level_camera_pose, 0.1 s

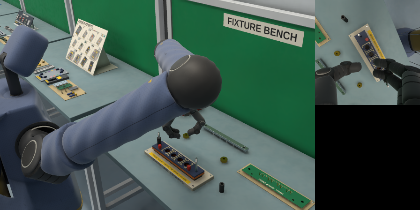R 59 768 1132, 1 100 -1, -100 1 -7, 28, tips 0 -26 159, 15 25 160, -15 25 160. Base. Camera 927, -3 49 87, 100 5 0
R515692533501600499400501493028t500500500i500500500m500500500 B500500500

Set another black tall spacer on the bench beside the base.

R505690544500600500400500502028
